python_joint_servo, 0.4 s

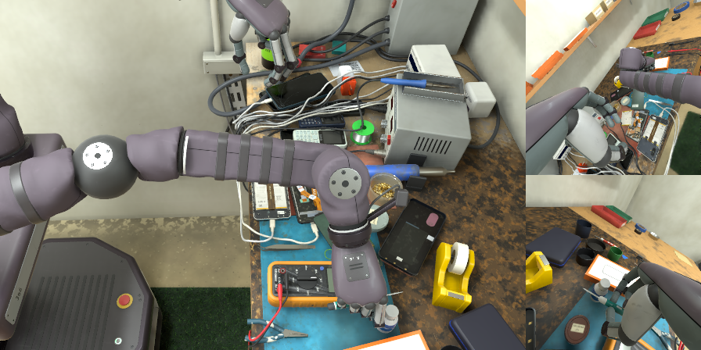R joints -29 94 -89 35 34 72 90, 799 -205 822, 16 1 -99, 11 -99 1, 0, tips 17 30 122, 18 51 123, 7 38 66, -10 33 59, -23 36 52. L joints -19 17 1 92 -15 43 -7, 622 119 1059, -1 1 -100, -87 50 1, 34, tips 15 -17 139, 23 -66 141, 7 -67 140, -9 -32 70, -22 -32 63. Torso joints 422. Camera 604 -506 1549, 3 63 -78, 100 -4 1
right.servo_j([-0.509, 1.638, -1.551, 0.617, 0.598, 1.252, 1.576])
right.gripper.move(0.000)
right.move_thumb(0.017, 0.030, 0.122)
right.move_index(0.018, 0.051, 0.123)
right.move_middle(0.007, 0.038, 0.066)
right.move_ring(-0.010, 0.033, 0.059)
right.move_little(-0.023, 0.036, 0.052)
left.servo_j([-0.334, 0.289, 0.015, 1.610, -0.263, 0.748, -0.126])
left.gripper.move(0.034)
left.move_thumb(0.015, -0.017, 0.139)
left.move_index(0.023, -0.066, 0.141)
left.move_middle(0.007, -0.067, 0.140)
left.move_ring(-0.009, -0.032, 0.070)
left.move_little(-0.022, -0.032, 0.063)
torso.move(0.422)

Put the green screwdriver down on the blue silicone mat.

right.servo_j([-0.490, 1.672, -1.532, 0.607, 0.596, 1.219, 1.601])
right.move_thumb(0.018, 0.034, 0.120)
right.move_index(0.018, 0.046, 0.120)
left.servo_j([-0.334, 0.290, 0.015, 1.609, -0.263, 0.749, -0.126])
